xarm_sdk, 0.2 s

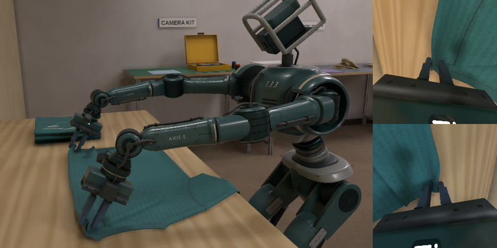R 742 -317 829, 50 1 -86, 86 -1 50, 20. L 743 313 830, 50 1 -87, -87 2 -50, 21. Base. Camera 784 1180 1269, -30 -92 -24, -95 31 -1
right.set_servo_cartesian([742.0, -317.0, 829.5, 149.8, -0.5, 89.8])
right.set_gripper_position(157)
left.set_servo_cartesian([742.6, 312.7, 829.8, -149.9, 0.9, -90.5])
left.set_gripper_position(160)
base.move(0.0, 0.0, 0.0)

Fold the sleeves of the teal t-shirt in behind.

right.set_servo_cartesian([743.2, -316.2, 830.6, 149.9, -0.5, 89.8])
right.set_gripper_position(264)
left.set_servo_cartesian([743.6, 312.0, 830.9, -150.0, 0.9, -90.5])
left.set_gripper_position(270)
base.move(-0.1, 0.2, 0.0)
